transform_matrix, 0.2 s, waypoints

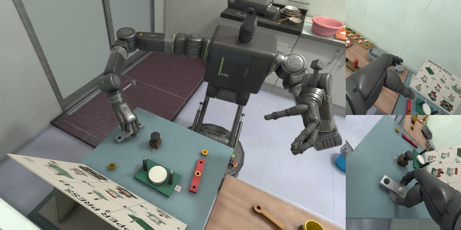R 481 -373 808, 9 -4 -100, 41 91 0, 44, tips 15 17 125, 24 76 126, 7 77 125, -10 40 66, -21 39 59. L 534 157 1095, 55 -73 -40, -82 -57 -9, 96, tips 15 12 123, 21 -106 124, 4 -106 125, -13 -107 122, -28 -104 102. Camera 998 -26 1515, -68 -20 -71, -34 94 6
right matrix: -0.909 0.406 0.092 0.481 0.404 0.914 -0.038 -0.373 -0.099 0.003 -0.995 0.808; gripper: 0.044; thumb: 0.015 0.017 0.125; index: 0.024 0.076 0.126; middle: 0.007 0.077 0.125; ring: -0.010 0.040 0.066; little: -0.021 0.039 0.059
left matrix: 0.163 -0.819 0.550 0.534 -0.377 -0.567 -0.732 0.157 0.912 -0.088 -0.402 1.095; gripper: 0.096; thumb: 0.015 0.012 0.123; index: 0.021 -0.106 0.124; middle: 0.004 -0.106 0.125; ring: -0.013 -0.107 0.122; little: -0.028 -0.104 0.102

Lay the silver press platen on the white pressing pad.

right matrix: -0.909 0.405 0.092 0.480 0.404 0.914 -0.038 -0.373 -0.100 0.002 -0.995 0.804; gripper: 0.041; thumb: 0.015 0.021 0.124; index: 0.024 0.072 0.125; middle: 0.007 0.074 0.124; ring: -0.010 0.040 0.065
left matrix: 0.161 -0.819 0.551 0.533 -0.376 -0.567 -0.733 0.157 0.912 -0.089 -0.400 1.095
